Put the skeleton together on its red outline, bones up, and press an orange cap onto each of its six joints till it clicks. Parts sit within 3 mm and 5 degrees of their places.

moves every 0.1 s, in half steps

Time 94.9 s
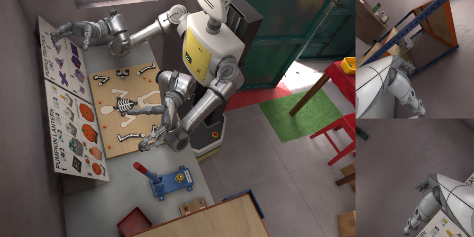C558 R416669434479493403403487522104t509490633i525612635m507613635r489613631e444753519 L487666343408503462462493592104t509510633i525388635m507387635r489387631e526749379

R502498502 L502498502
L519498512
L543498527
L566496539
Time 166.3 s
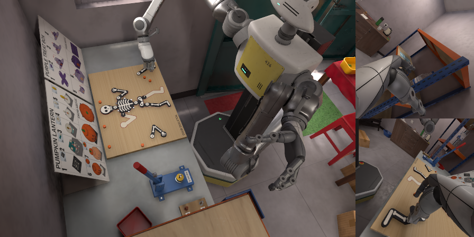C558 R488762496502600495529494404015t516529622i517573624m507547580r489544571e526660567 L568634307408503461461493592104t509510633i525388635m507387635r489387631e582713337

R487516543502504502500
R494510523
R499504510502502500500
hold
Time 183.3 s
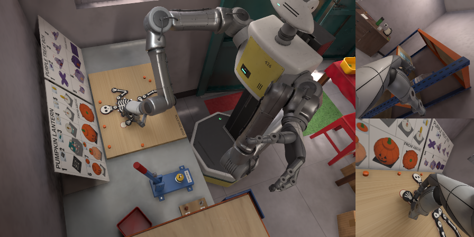C558 R471763407497600502416496555003t518538622i519565623m507548568r489546560e499665467 L568634306408503461461493592104t509510633i525388635m507387635r489387631e582713337

R475508509500530502500
R485504506502520502500
R494500503500510500500
R498500502500504500500t500507498i501493498
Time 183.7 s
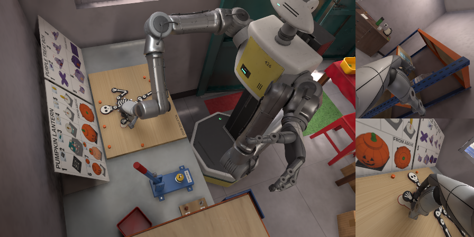C558 R467764408497600503427496568003t518538622i519565623m507548568r489546560e499668465 L568634306408503461461493592104t509510633i525388635m507387635r489387631e582713337

hold
hold
R502498502t500507497
Rt500507497
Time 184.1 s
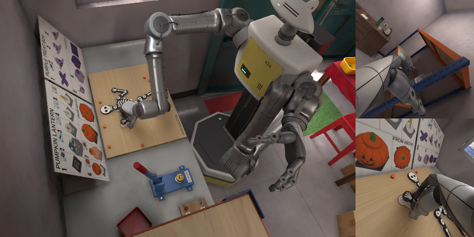C558 R467764409497600503427496568003t518538622i518565624m507548568r489546560e499668465 L568634306408503461461493592104t509510633i525388635m507387635r489387631e582713337

Rt500507497
Rt500507497
Rt500507497
Rt500507498
Rt500507498
Rt500507498
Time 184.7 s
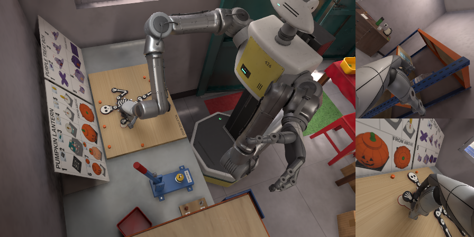C558 R467764409497600503427496568003t518538622i518565624m507548568r489546560e499668465 L568634306408503461461493592104t509510633i525388635m507387635r489387631e582713337

Rt500508497
Rt500508497
Rt500508497
Rt500508497
Rt500508497
Rt500508497
R502504504t500508497
R500510504500502500500t500508497
R500514504500504500500t500508497
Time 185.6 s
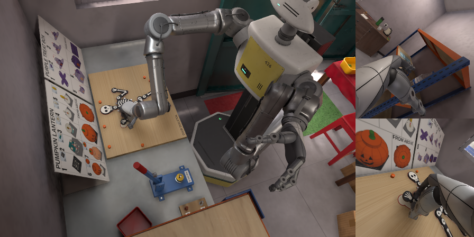C558 R467766409497600503428496569003t518538622i518565624m507548568r489546560e499669465 L568634306408503461461493592104t509510633i525388635m507387635r489387631e582713337

R500514502t500508498
R502514502t500507498
R502512502t500508497
R502512502t500507497
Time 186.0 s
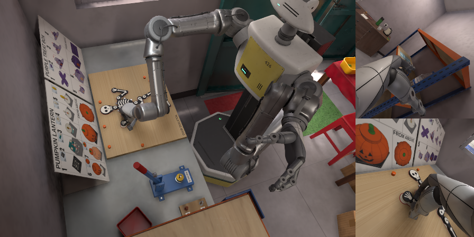C558 R467769409497600503428496569003t518538622i518565624m507548568r489546560e499672464 L568634306408503461461493592104t509510633i525388635m507387635r489387631e582713337

R502512502t500507497
R502510502t500507497
R502506502t500507497
R502502502t500508498
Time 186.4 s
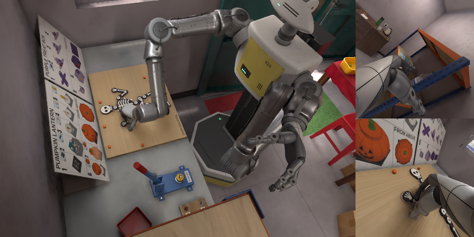C558 R467771409497600503428496569003t518538622i518565624m507548568r489546560e499673464 L568634306408503461461493592104t509510633i525388635m507387635r489387631e582713337

Rt500508498
Rt500508498
Rt500507497
Rt500507497
Rt500507497
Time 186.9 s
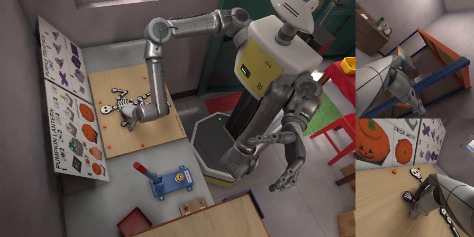C558 R467772409497600503428496569003t518538622i518565624m507548568r489546560e499674464 L568634306408503461461493592104t509510633i525388635m507387635r489387631e582713337

Rt500507497
Rt500508497
Rt500506498i501495498
Rt500502499i500498499
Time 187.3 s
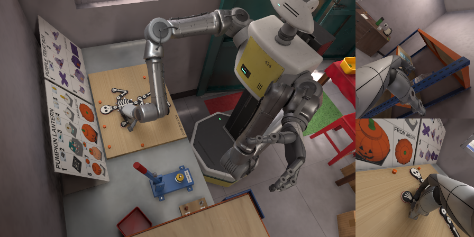C558 R467772409497600503428496569003t518538622i519565624m507548568r489546560e499674464 L568634306408503461461493592104t509510633i525388635m507387635r489387631e582713337

Rt500499500i500501500
hold
Rt500499500i500501500
Rt500499500i500501500
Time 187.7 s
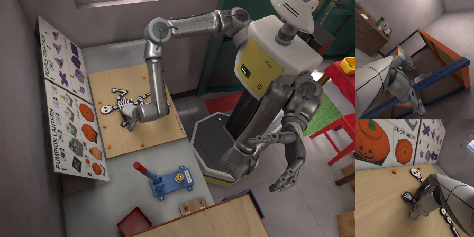C558 R467772409497600503428496569005t517536622i518567624m507548568r489546560e499674464 L568634306408503461461493592104t509510633i525388635m507387635r489387631e582713337

Rt500497500i500503500
Rt499495500i499505500m500499503r500499503
Ri499504500m500500506r500499506
Rm500500506r500499506
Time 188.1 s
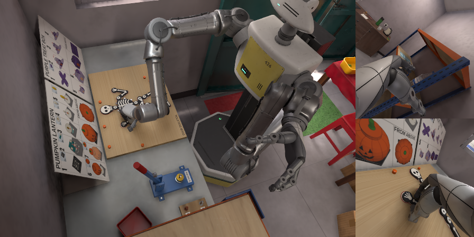C558 R467772409497600503428496569012t517531622i518571624m507548572r489545565e499674464 L568634306408503461461493592104t509510633i525388635m507387635r489387631e582713337

Rm500500507r500499506
Rm500500506r500499505
Rm500499505r500498504
Rm500500502
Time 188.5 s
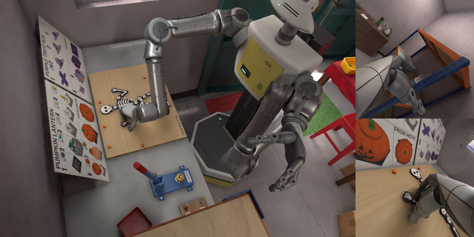C558 R467772409497600503428496569012t516531622i518572624m507547580r489543571e499674464 L568634306408503461461493592104t509510633i525388635m507387635r489387631e582713337

Rm500500501
hold
R500492500
R500484500
R502476502
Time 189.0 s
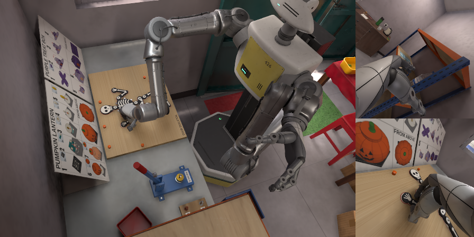C558 R467770409497600503428496569013t516531622i518572624m507547580r489543571e499673464 L568634306408503461461493592104t509510633i525388635m507387635r489387631e582713337

R502470504i500499499e502478498
R493466509500494500500i500499500e499474510
R480466516500488500500
R460472532500476500500
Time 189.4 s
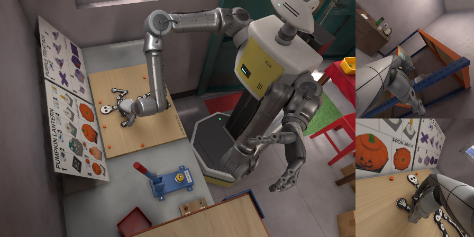C558 R464763411497600503424496564012t516531622i518571624m507547580r489543571e499667467 L569634306408503461461493592104t509510633i525388635m507387635r489387631e582713337

R441478546500464500500
R425482559500454500500
R419486564498446500500e486482591
R414494567498444500500
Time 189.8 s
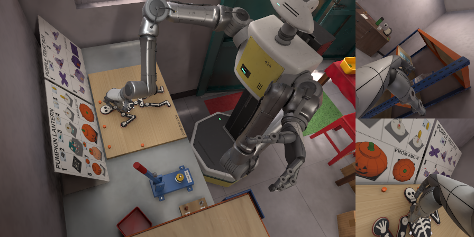C558 R448760423496600502406496534012t516531622i518571624m507547580r489543571e495663484 L568634306408503461461493592104t509510633i525388635m507387635r489387631e582713337

R415500565498444502500
R421510560498450502500
R432516553498456502500e498518558
R450516539498468502500
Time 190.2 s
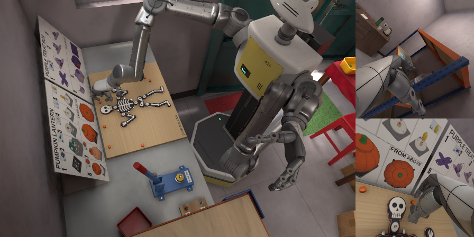C558 R433762433496600501400496503012t516531622i518571624m507547580r489543571e494664501 L568634307408503461461493592104t509510633i525388635m507387635r489387631e582713337

R467512527498478502500
R482508514500488500500
R493504509500494500500
R498500502
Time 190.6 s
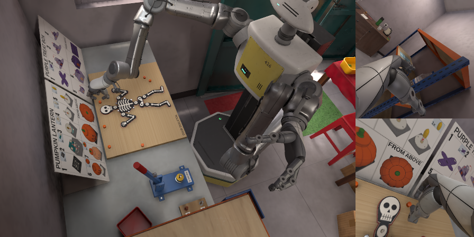C558 R428765437496600500400496492012t516531622i518571624m507547580r489543571e494666504 L568634306408503461461493592104t509510633i525388635m507387635r489387631e582713337

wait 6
R504496500
hold
hold
hold
R502504498
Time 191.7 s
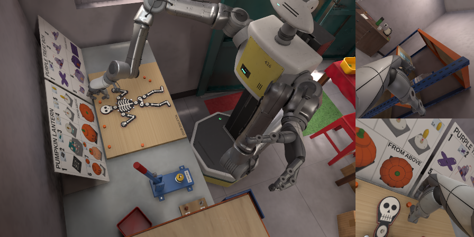C558 R428764437496600500400496492012t516531622i518571624m507547580r489543571e494666505 L568634306408503461461493592104t509510633i525388635m507387635r489387631e582713337

R504512498
R504518498
R502518500
R502520500
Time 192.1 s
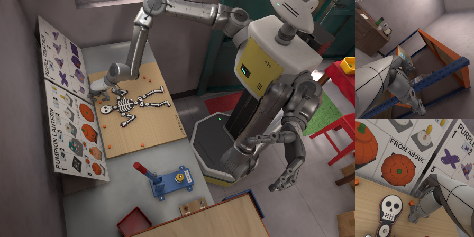C558 R428768437496600500400496492012t516531622i518571624m507547580r489543571e494669504 L568634306408503461461493592104t509510633i525388635m507387635r489387631e582713337

R504518500
R504514500
R502510500
R502506500
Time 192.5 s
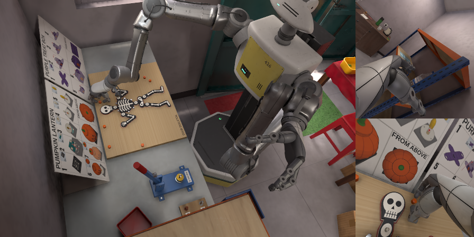C558 R428772437496600500400496492012t516530622i518571624m507547580r489543571e494672503 L568634306408503461461493592104t509510633i525388635m507387635r489387631e582713337

hold
hold
Rt500501501i500498500
Rt501504501i501495500
hold
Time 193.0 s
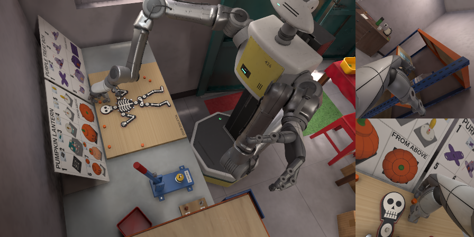C558 R428772437495600500400495492012t516531622i518571624m507547580r489543571e494672503 L568634306408503461461493592104t509510633i525388635m507387635r489387631e582713337

Rt501505500i501495500
Rt501505500i500495500
Rt501505500i500495500
Rt501505500i501495500
